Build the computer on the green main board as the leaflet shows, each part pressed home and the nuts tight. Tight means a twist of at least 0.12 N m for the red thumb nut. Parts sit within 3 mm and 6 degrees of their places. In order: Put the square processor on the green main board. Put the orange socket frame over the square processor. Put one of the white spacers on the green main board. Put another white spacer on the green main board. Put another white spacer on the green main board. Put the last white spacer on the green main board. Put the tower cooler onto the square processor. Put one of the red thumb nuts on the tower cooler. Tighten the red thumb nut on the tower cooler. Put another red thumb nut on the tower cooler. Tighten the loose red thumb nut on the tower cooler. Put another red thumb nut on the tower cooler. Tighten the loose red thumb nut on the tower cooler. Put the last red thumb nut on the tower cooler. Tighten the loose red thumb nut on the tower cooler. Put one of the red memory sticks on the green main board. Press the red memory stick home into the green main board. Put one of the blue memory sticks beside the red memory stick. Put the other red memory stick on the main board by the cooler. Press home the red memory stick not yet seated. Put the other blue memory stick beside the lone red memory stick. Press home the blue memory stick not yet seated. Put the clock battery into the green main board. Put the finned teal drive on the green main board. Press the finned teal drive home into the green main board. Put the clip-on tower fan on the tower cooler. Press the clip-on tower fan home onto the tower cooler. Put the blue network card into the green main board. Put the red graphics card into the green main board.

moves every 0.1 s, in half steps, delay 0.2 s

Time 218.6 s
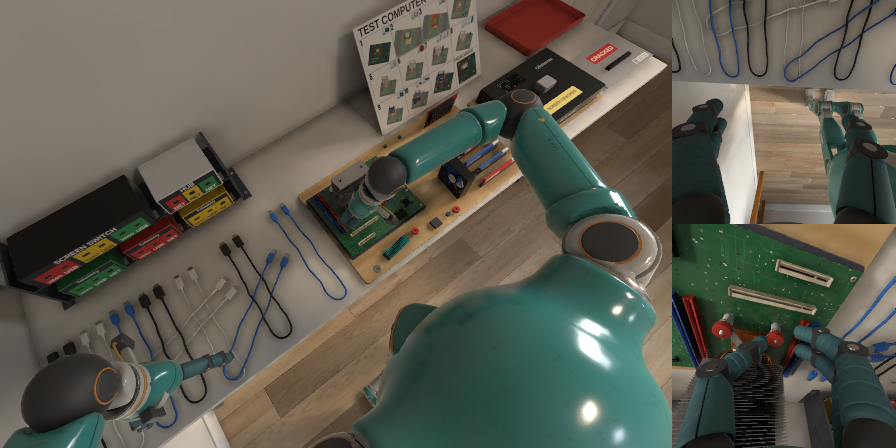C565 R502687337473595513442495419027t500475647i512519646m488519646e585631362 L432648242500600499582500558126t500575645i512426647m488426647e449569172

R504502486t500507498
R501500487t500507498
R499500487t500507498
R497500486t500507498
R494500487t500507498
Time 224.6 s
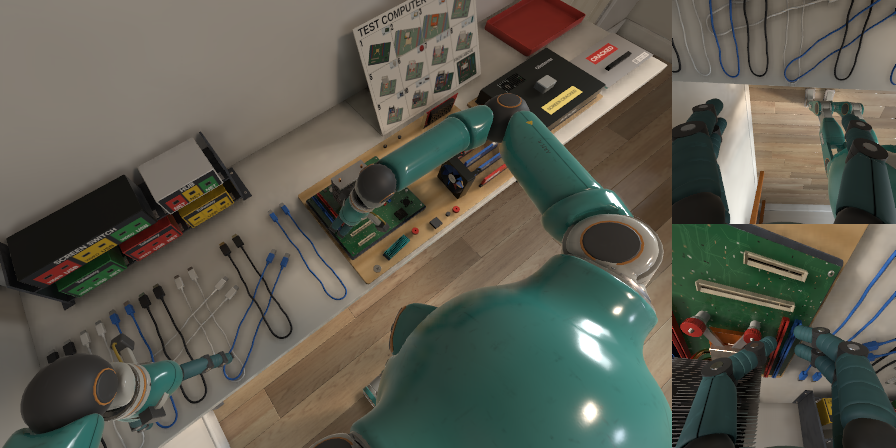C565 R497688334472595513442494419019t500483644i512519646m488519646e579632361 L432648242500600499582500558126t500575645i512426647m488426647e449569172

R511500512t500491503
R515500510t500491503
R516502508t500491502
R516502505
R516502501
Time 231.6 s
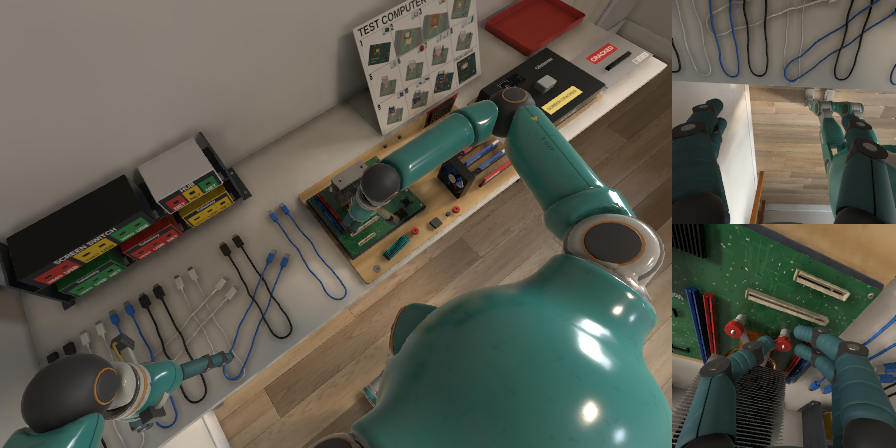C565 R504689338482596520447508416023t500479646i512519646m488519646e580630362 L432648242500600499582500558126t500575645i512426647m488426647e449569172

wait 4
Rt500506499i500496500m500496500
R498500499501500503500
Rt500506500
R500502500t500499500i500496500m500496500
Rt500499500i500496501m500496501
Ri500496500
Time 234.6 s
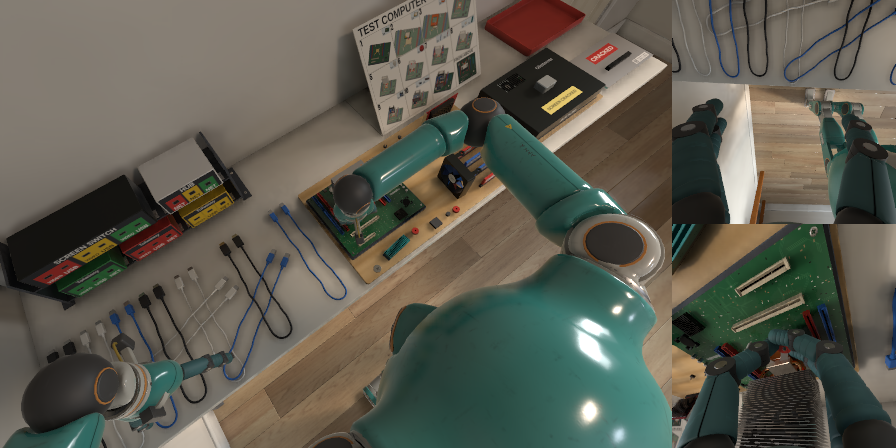C565 R503689337504596528401509485000t500487644i512492639m488512647e566631358 L432648242500600499582500558126t500575645i512426647m488426647e449569172

Rt500523488i500493496m500475488
Rt500508497i500498499m500491497
Rt500499500i500501500m500501500
R496498500500502500500t500498500i500502500m500502500
Rt500498499i500503500m500503500
R500498500t500498499i500505500m500504499
R502492501t500494500i500518504m500506499e501484503
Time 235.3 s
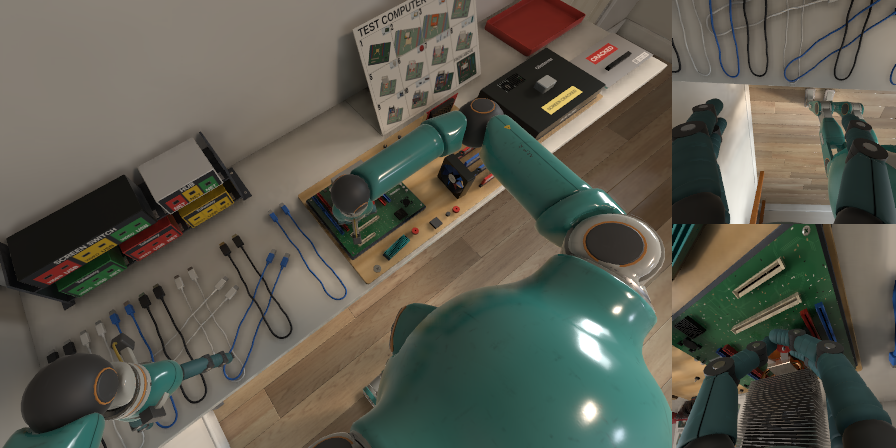C565 R503689337505596528401508487003t500483645i512494640m488514647e565631358 L432648242500600499582500558126t500575645i512426647m488426647e449569172

R504486500500498500500t500493501i500520506e502472504
R507478497t500496501i500518506m500503500e502464504
R509472489t500501500i500511503m500501500e501468503
R519470474t500503500e501470503
R528470463500502500500i500501501m500497500e502460504
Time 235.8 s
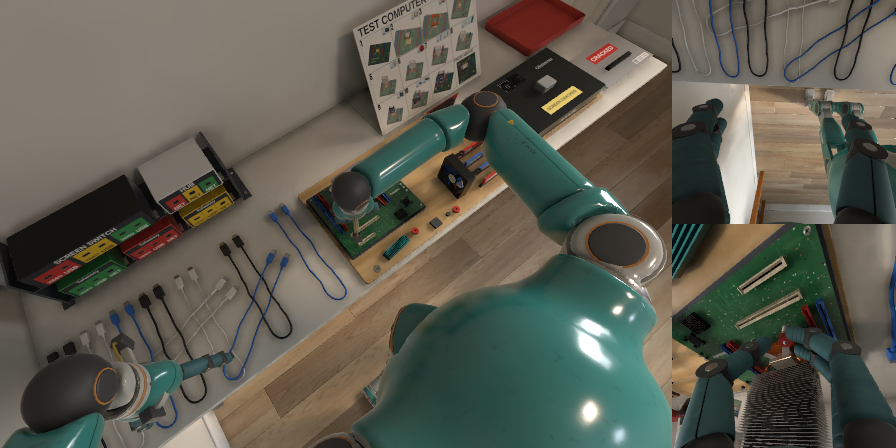C565 R504685337504596528401508486023t500477645i512514645m488519647e566625359 L432648242500600499582500558126t500575645i512426647m488426647e449569172

R538472474498516503500t500504501i500499501e517466506
R545474488493534507500t500503499i500498500m500497499e537482512
R564488496487556513500t500514495i500489496m500489496e565500517
R581500495485574516500t500504499i500496499m500497499e590508519
R590502496484580518500t500510497i500492498m500492498
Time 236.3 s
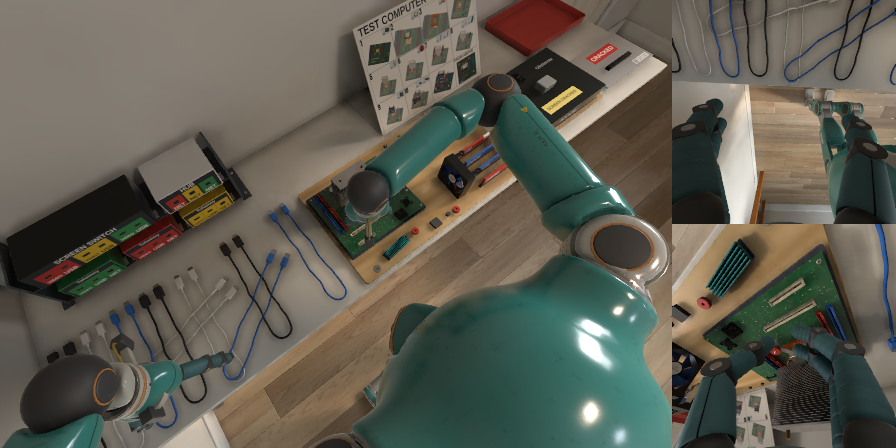C565 R513678331505597524400504503017t500482645i512516646m488516646e574619361 L432648242501600499582500558126t500575645i512426647m488426647e449569172

R591502494484582518500t500494503i500505502m500505502
R592506492484582518500
R584506494484576518500
R557514496490550512500
R524520499495524504500
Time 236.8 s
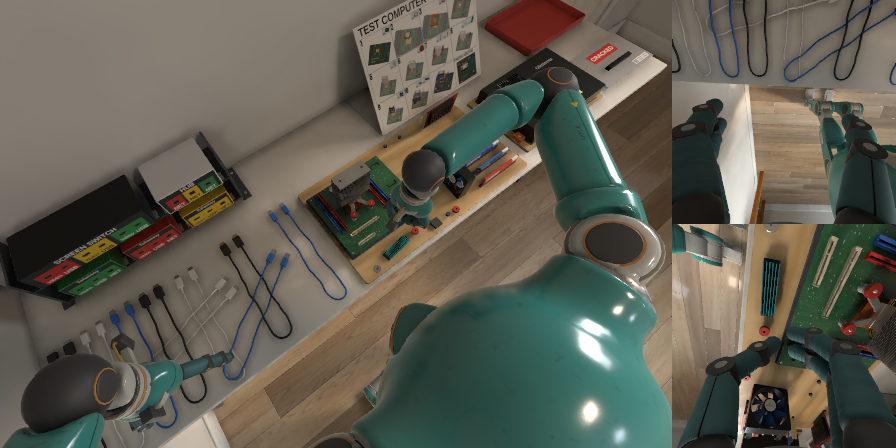C565 R538679329499600507429494570012t500485645i512514646m488514646e606619362 L432648242501600499582500558126t500575645i512426647m488426647e449569172

R504516500
hold
R500500500
hold
hold
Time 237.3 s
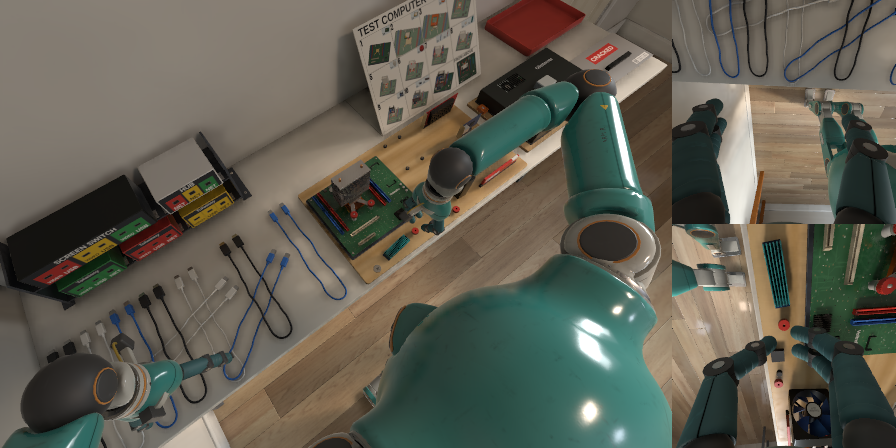C565 R543682329497600504443495582015t500483645i512515646m488516646e611620361 L432648242500600499582500558126t500575645i512426647m488426647e449569172

hold
hold
R497524501
R497548501
R500558500
R500554500
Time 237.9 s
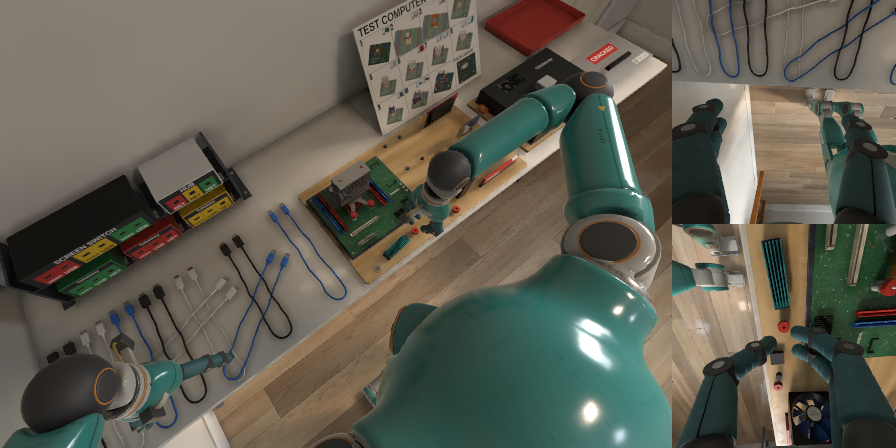C565 R543687329497600504442495582015t500483645i512515646m488516646e610623361 L432648242500600499582500558126t500575645i512426647m488426647e449569172

R498538499
R500518500
hold
R500502500
Rt500504500i500497500m500497500
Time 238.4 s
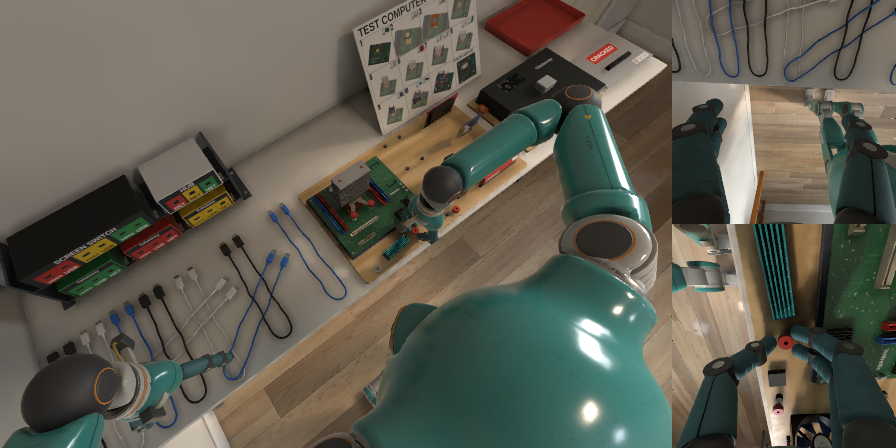C565 R542695329497600504442495582015t500483645i512515646m488516646e610629361 L432648242500600499582500558126t500575645i512426647m488426647e449569172

Rt500505500i500496500m500496500
Ri500496500
Rt500505500i500496500m500496500
Rt500501499i500501500m500496500
Rt500502499i500499500m500499500
Rt500505498i500497499m500498499
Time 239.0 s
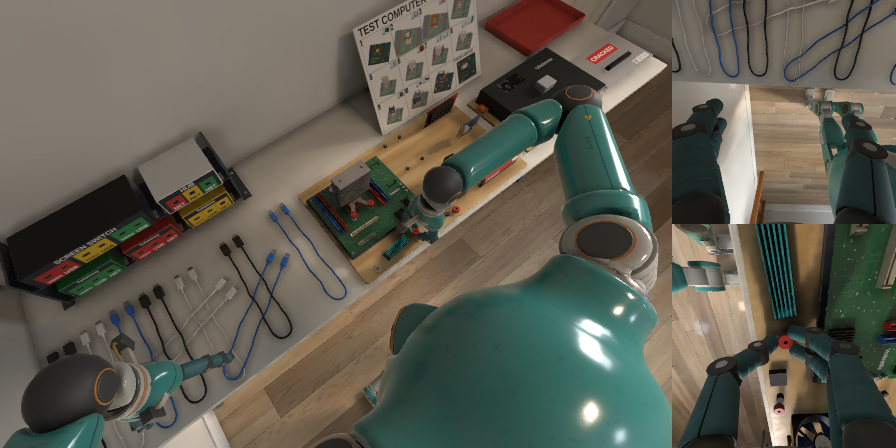C565 R543695328497600504442495582010t500485646i512512647m488512647e610629361 L432648242500600499582500558126t500575645i512426647m488426647e449569172

Rt500506498
Rt500506498
hold
hold
R499496502m500497499
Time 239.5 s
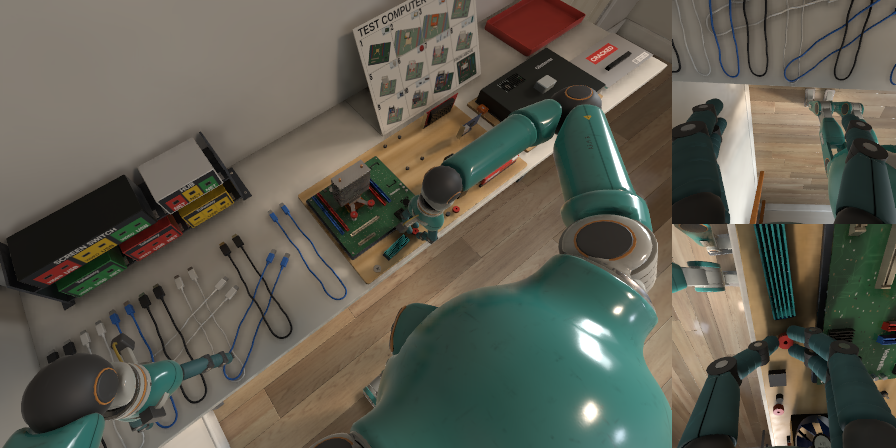C565 R542695329497600504442495582009t500486645i512512647m488512646e610629361 L432648242500600499582500558126t500575645i512426647m488426647e449569172

R499492502
R499486502
R500482500
hold
R500496500
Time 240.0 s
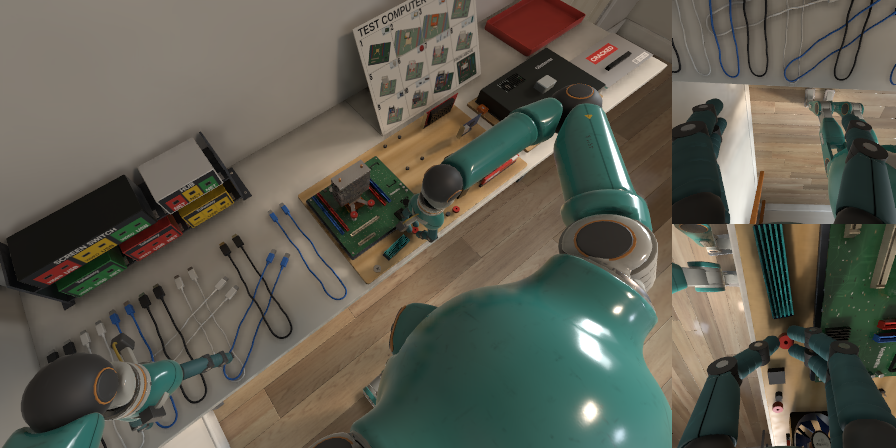C565 R542693329497600504442495582008t500487645i512512647m488512646e610627361 L432648242500600499582500558126t500575645i512426647m488426647e449569172

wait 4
R501500498
B501500500
R502500497 B502501500
R504500498
B502501500
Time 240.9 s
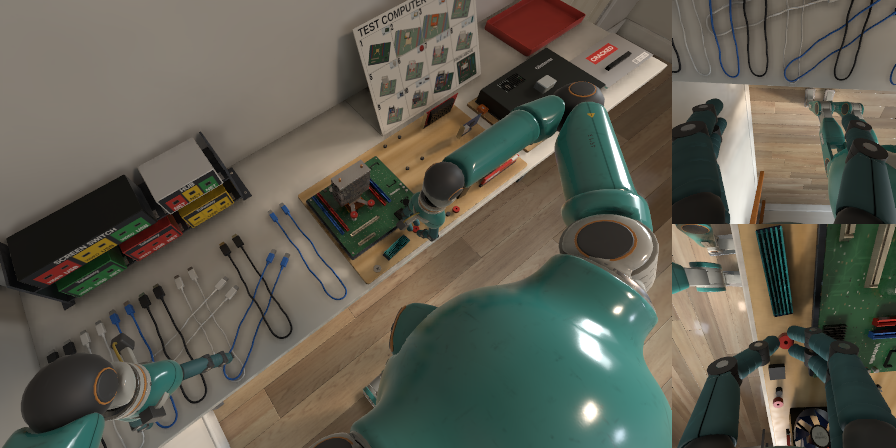C565 R542692329497600504442495582008t500487645i512512647m488512646e610627361 L432648242500600499582500558126t500575645i512426647m488426647e449569172

R504500498 B502500500
R505500496 B503500500
Re502492501
R504500498 B503501500
R505500496 B503501500
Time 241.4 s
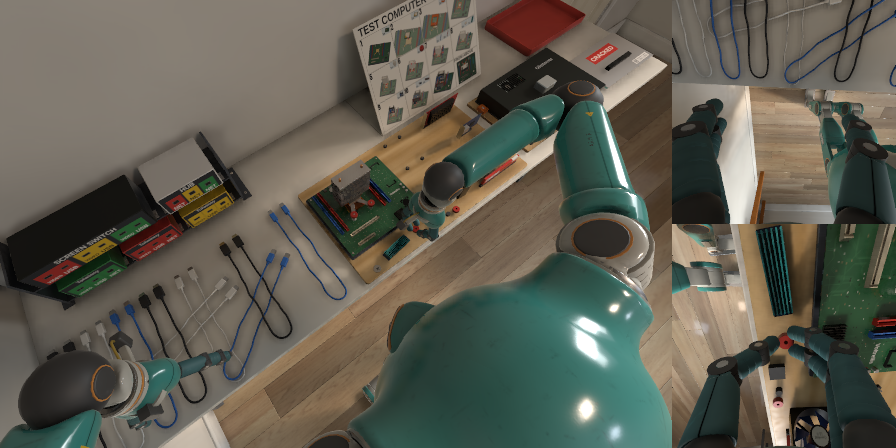C565 R543692329497600504442495582008t500487645i512512647m488512646e610626362 L431648243500600499582500558126t500575645i512426647m488426647e448569173

R505500496 B503501500
R504500498 B503501500
R505500496 B503501500
R503500495 B503501500
R505500496
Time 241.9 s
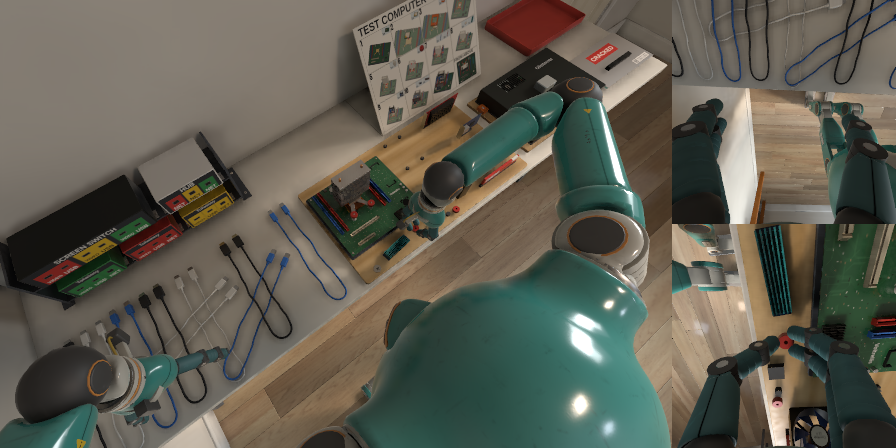C565 R542692329497600504442495582008t500487645i512512647m488512646e609626363 L429648244500600499582500558126t500575645i512426647m488426647e447569174

R504500498 B502501500
R504500498 B502501500
R502500497e504514498 B503501500
R502500497e509546494
Re509566489 B502500500
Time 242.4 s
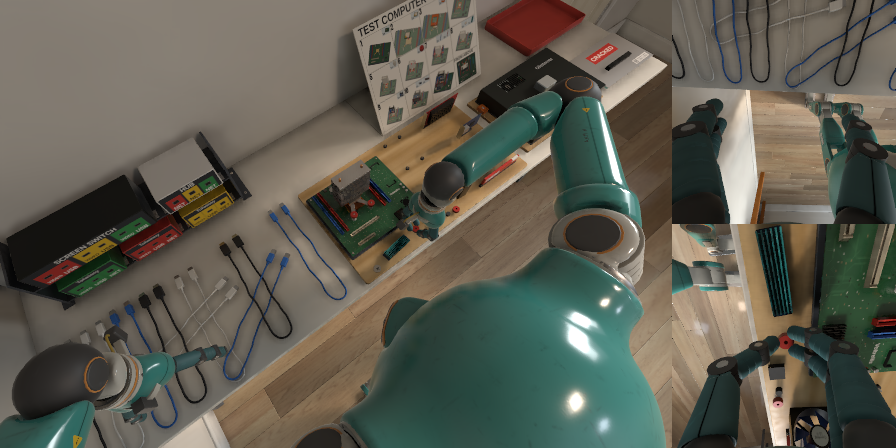C565 R542692329497600504442495582008t500487645i512512647m488512646e609627363 L428648244500600499582500558126t500575645i512426647m488426647e445569175

R504500498e509564486
Re505548489
Re503532492
Rt500503499i500496498m500496498
R500500500
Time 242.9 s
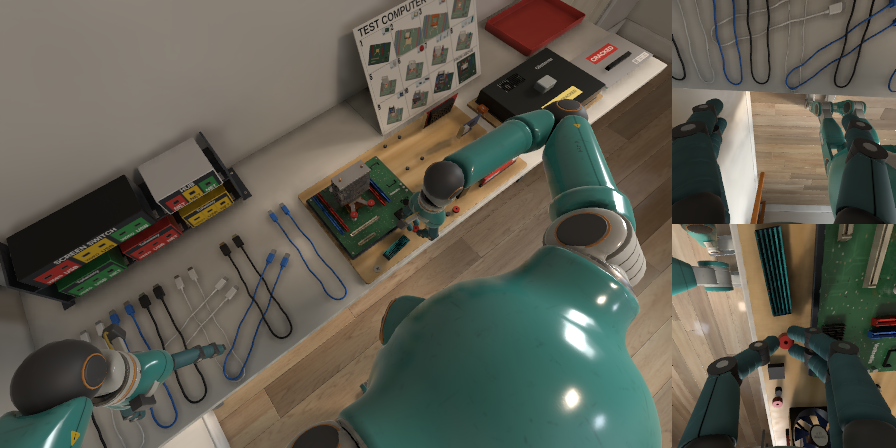C565 R542692329497600504442495582008t500487645i512512647m488512646e610641361 L428648245500600499582500558126t500575645i512426647m488426647e445569175

hold
hold
R498482499e490564482
R498464499e476606466
R502460501e471584472
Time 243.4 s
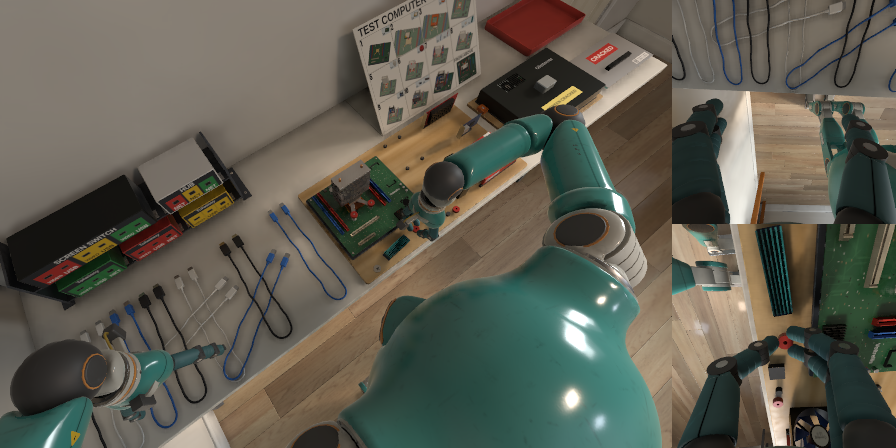C565 R542691329497600504442495582008t500486646i512511646m488511646e610646359 L428648245500600499582500558126t500575645i512426647m488426647e445569175

R501466503
R499482502
hold
R500500500
hold
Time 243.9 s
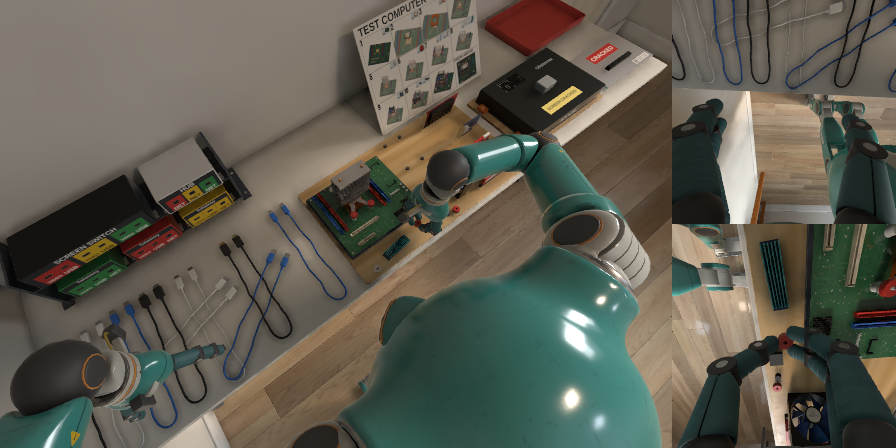C565 R542684329497600504442495582008t500486646i512511646m488511646e605656356 L428648245500600499582500558126t500575645i512426647m488426647e445569175

R498498503
R490494520e501478510
R481484533e502454520
R487456525t500505498i500498499m500498499e496428528
R494426510e492406531
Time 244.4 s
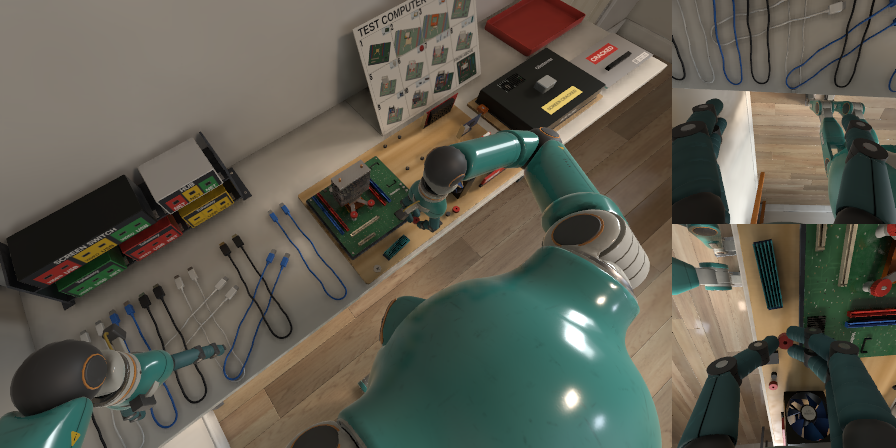C565 R540682333497600504442495582008t500486646i512511646m488511646e605651359 L428648245500600499582500558126t500575645i512426647m488426647e445569175

R493402503e490378531
R486392508498506499500e487360525
R456418524498532499500e469378516
R423450543498560499500e442402509
R404478555498576499500e423440506
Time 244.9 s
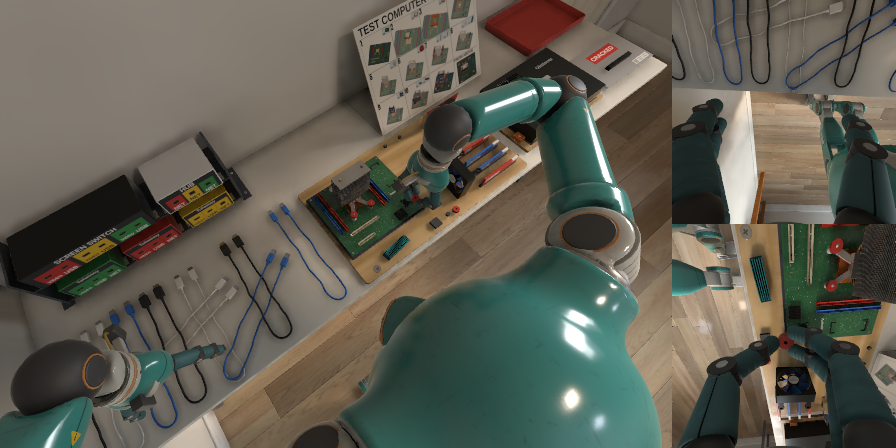C565 R535659336498600504451495587008t500487645i512512646m488512646e601620366 L428648245500600499582500558126t500575645i512426647m488426647e445569175

R395492561501580498500e415462503
R394500563501580498500e409472497
R391500563503580499500e405484492
R392500562503580499500e400494486
R393504560501578498500
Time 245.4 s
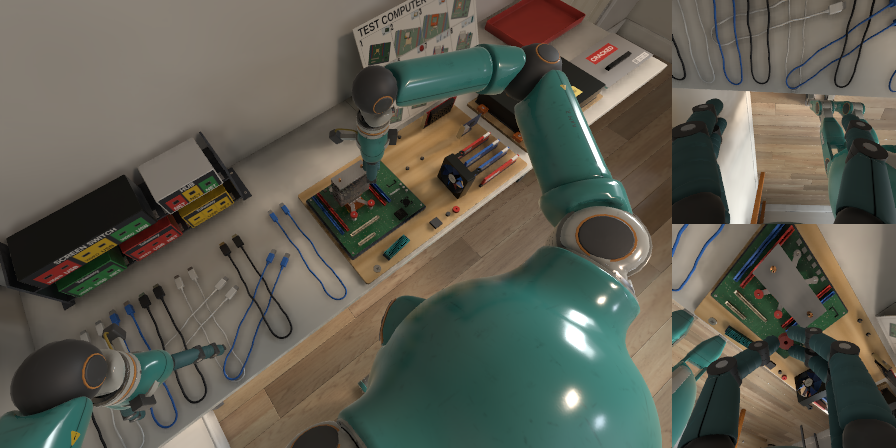C565 R507656352504600503521496598008t500487645i512512646m488512646e578609365 L428648245500600499582500558126t500575645i512426647m488426647e445569175

R400514557502578501500
R412536549502570501500
R445574531502542501500
R476606511502516501500
R506608487
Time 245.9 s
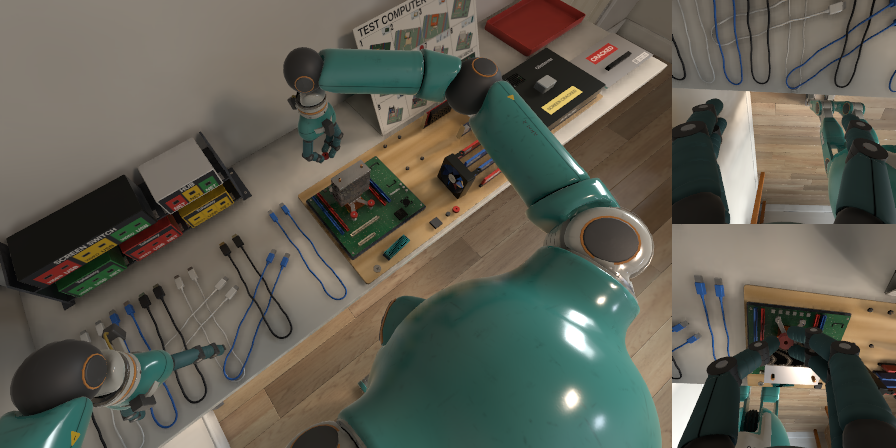C565 R484664366506600500574495567008t500487645i512512646m488512646e554612359 L428648245500600499582500558126t500575645i512426647m488426647e445569175

R521588466e524542511
R525552464
R519524474500498500500
R509508486
hold
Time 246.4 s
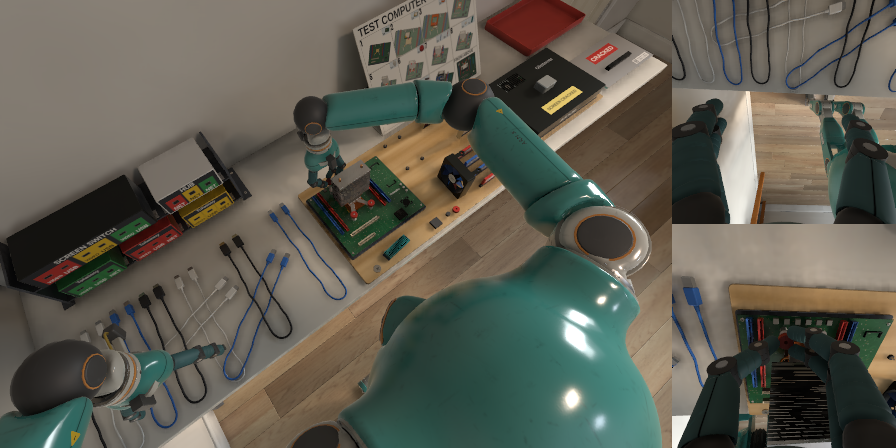C565 R488683360506600500575495566008t500487645i512512646m488512646e559622361 L428648245500600499582500558126t500575645i512426647m488426647e445569175

hold
hold
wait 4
R502504501
R502508501
R500510500
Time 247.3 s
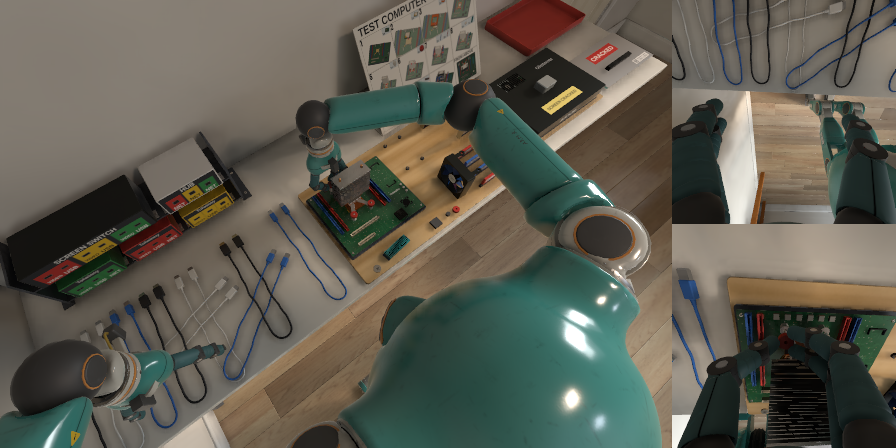C565 R488683359506600500575495566008t500487645i512512646m488512646e559623361 L428648245500600499582500558126t500575645i512426647m488426647e445569175

R500510500
R500512500
R500512500
R500512500
R500512500
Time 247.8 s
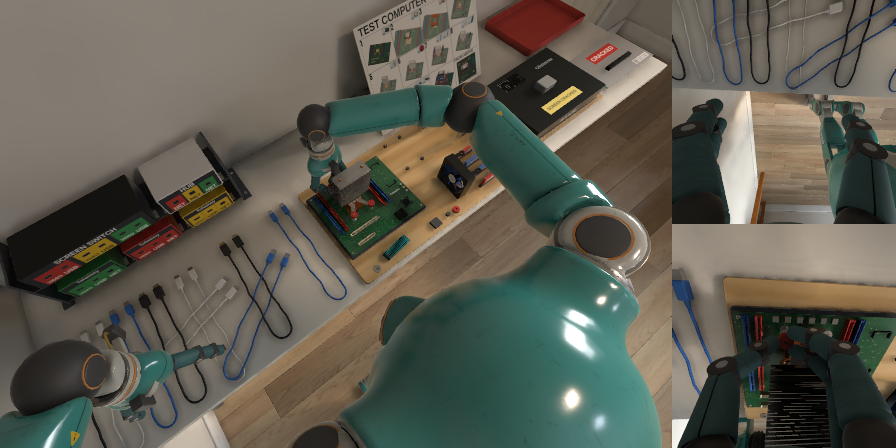C565 R488686359506600500575495566008t500487645i512512646m488512646e559624361 L428648245500600499582500558126t500575645i512426647m488426647e445569175

R500510500
hold
hold
R500502500500514500500
R500502500500528500500
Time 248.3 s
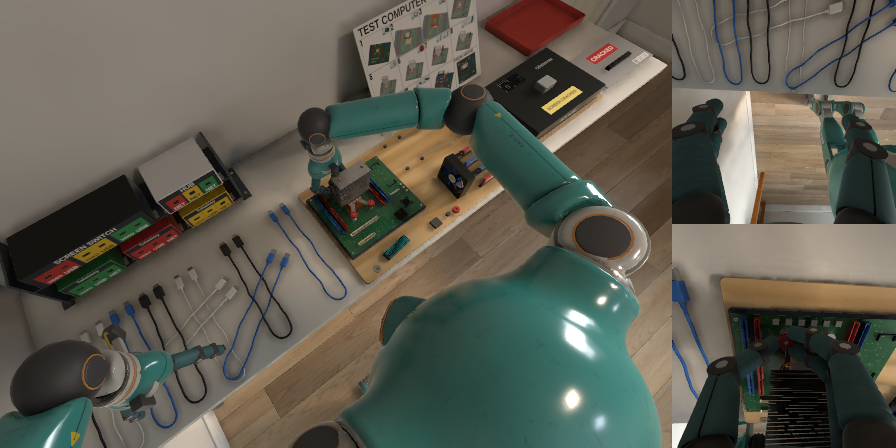C565 R488688359506600500575495566008t500487645i512511646m488512646e559625361 L428648245500600499582500558126t500575645i512426647m488426647e445569175

R499500502500532500500
R499500502500530500500
R500502500500520500500
hold
hold
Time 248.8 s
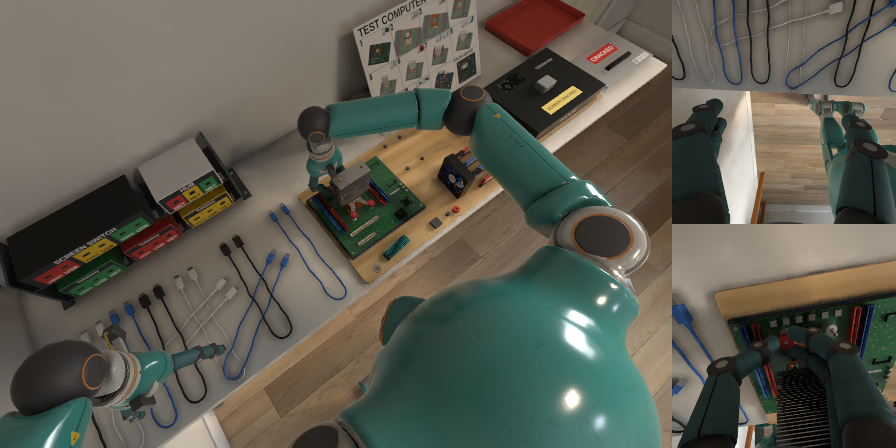C565 R488688359506600499588495546008t500487645i512511646m488512646e559626361 L428648245500600499582500558126t500575645i512426647m488426647e445569175

R500500500t500502499
R500498500499498497500t500501500i500499500m500499500
R502496501496486488500t500499500i500501500m500501500
R501494503492470476500t500498500i500502500m500502500
R498496503491460466500t500497500i500504500m500504500
R494498501490454460500t500497499i500505500m500505500
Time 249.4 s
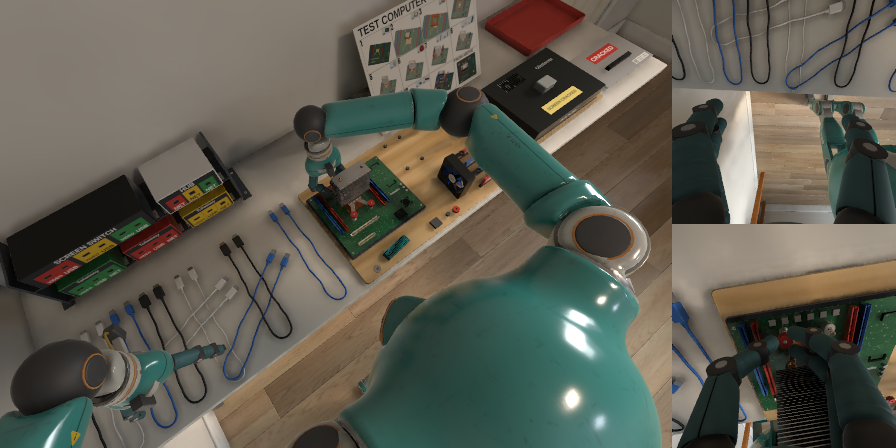C565 R488687359515599497582489556011t500484646i512512646m488513646e554625359 L428648245500600499582500558126t500575645i512426647m488426647e445569175

R493498500489456462500
R494500501490462470500m500502500
R497500501496478483500t500499500i500502500m500501500
Rm500501500
hold
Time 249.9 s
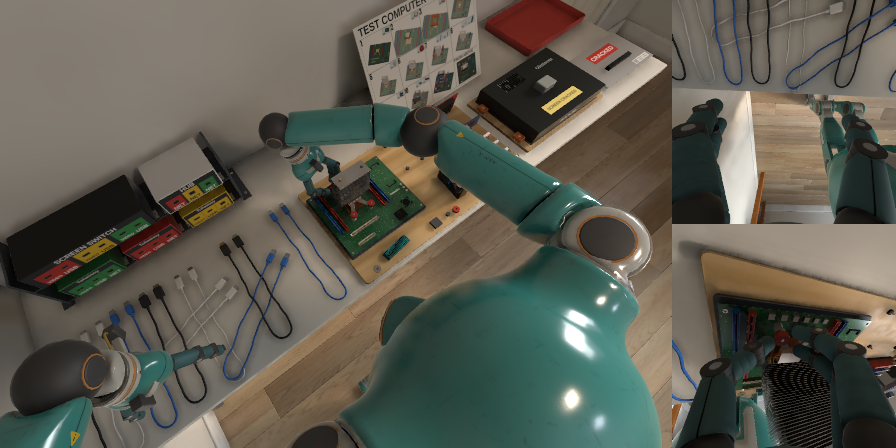C565 R488687360543590499554476581019t500481645i512517646m488517646e537625348 L428648245500600499582500558126t500575645i512426647m488426647e445569175

R499500502500500500500i500501501m500501501
hold
hold
Rt500499500
hold
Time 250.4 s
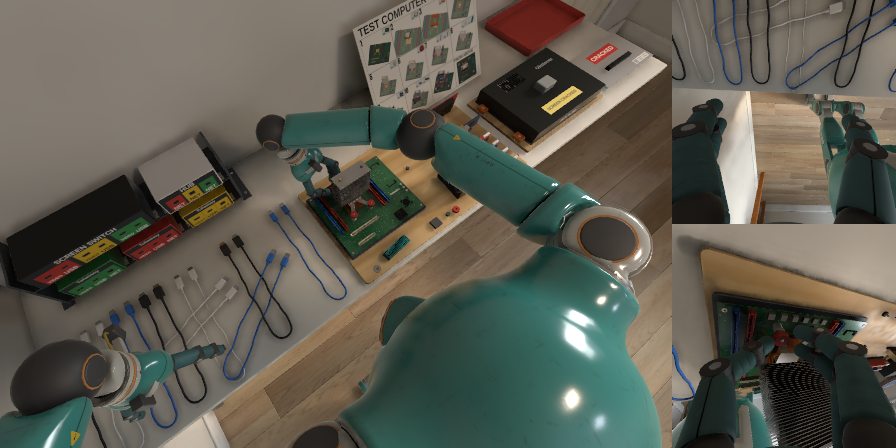C565 R488687360544590499553475581022t500480645i512519647m488519647e535625347 L428648245500600499582500558126t500575645i512426647m488426647e445569175

hold
R501502503
R500502507
R501502510
R501502510498500499500
R501502513t500501500
R500500514t500502500
R499500513t500503500
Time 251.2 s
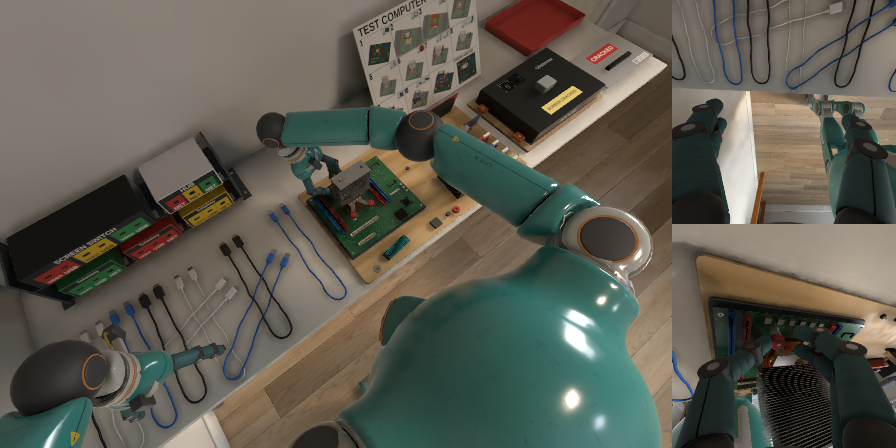C565 R488687362544590498553476581024t500478646i512519647m488519647e534625346 L428648245500600499582500558126t500575645i512426647m488426647e445569175

R500502514t500505500
R503502514t500506499
R507500511
R510502511t500507498
R513502513
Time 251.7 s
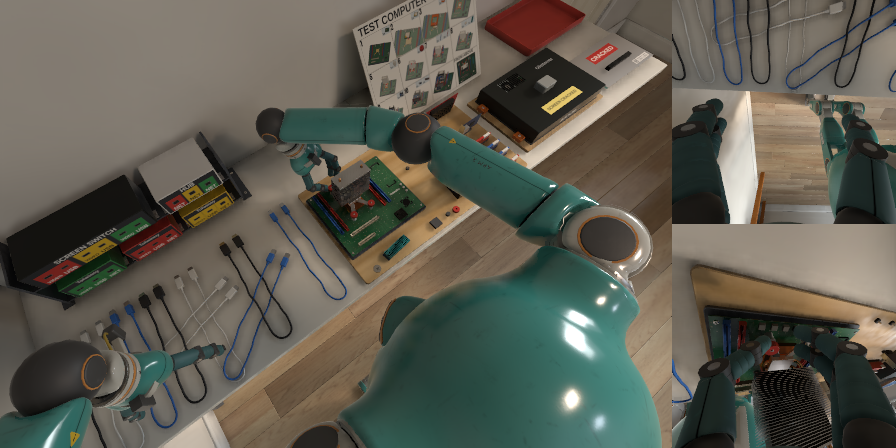C565 R487687365544590498553476581025t500477647i512519647m488519647e533625345 L428648245500600499582500558126t500575645i512426647m488426647e445569175

R514502511t500507498
R516500505t500506498
R518500502t500506498
R517500499
R513500499t500501500
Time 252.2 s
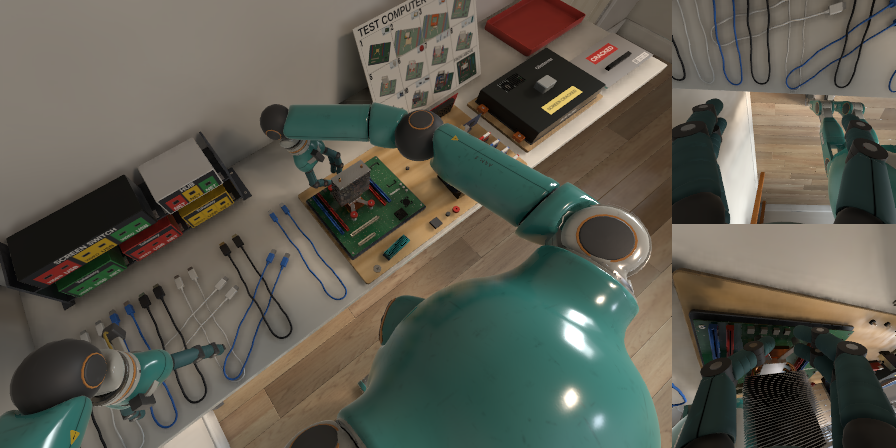C565 R490687367544590499553475581018t500484644i512519647m488519647e536625347 L428648245500600499582500558126t500575645i512426647m488426647e445569175

R510500499t500498501e512492510
R509500496t500496501e512488510
R509498494t500495501e512490510
R510498492t500495501e512492510
R509500489t500494502e511492509
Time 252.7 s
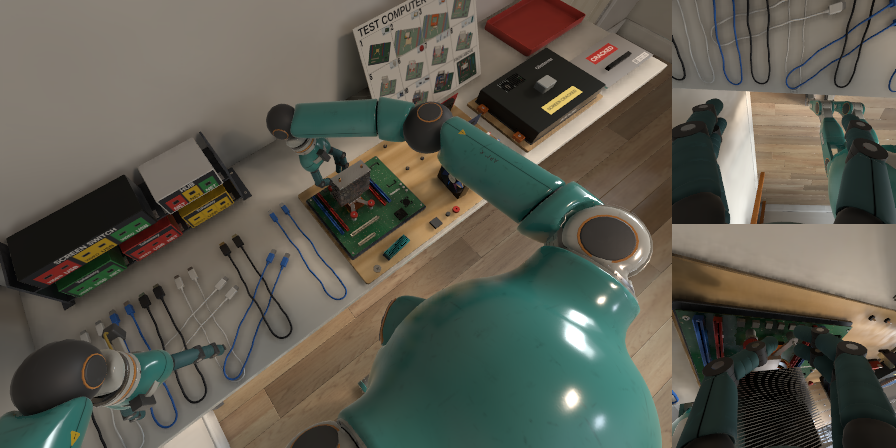C565 R493687367544590499553475581017t500484644i512519647m488519647e539623350 L428648245500600499582500558126t500575645i512426647m488426647e445569175

R508500488t500494502e510492506
R503500488t500493502
R497502486
R495502485t500493502
R495502485t500492502
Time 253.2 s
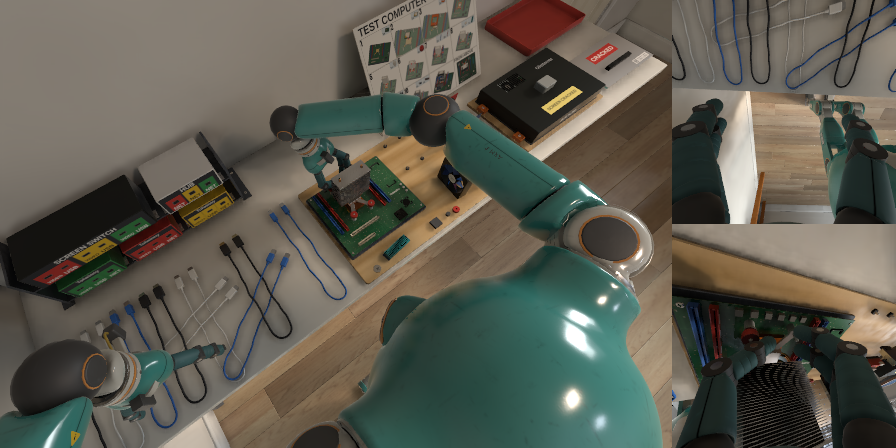C565 R495687365544590499553475581019t500483645i512519647m488519647e541621352 L428648245500600499582500558126t500575645i512426647m488426647e445569175

R492502486t500491502
R489504488t500491502
R486504489t500490502
R485504490
R483504494t500491502
